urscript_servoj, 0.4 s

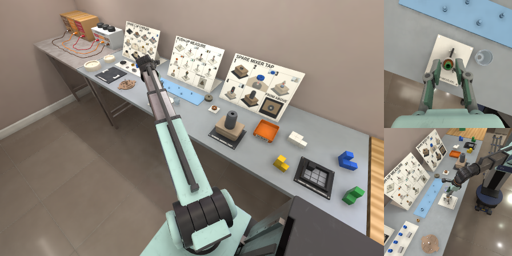R joints 32 98 136 123 -15 -76 -144, 695 -469 135, 17 -41 -90, -92 -39 0, 29. Torso joints 575. Camera 2 108 742, 39 -53 -75, -80 -60 0
servoj([0.5547, 1.7021, 0.136, 0.123, -0.2697, -1.3276, -2.5137])
rq_move(178)
set_torso([0.575])

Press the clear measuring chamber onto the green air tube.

servoj([0.5546, 1.7161, 0.137, 0.124, -0.2692, -1.3414, -2.5173])
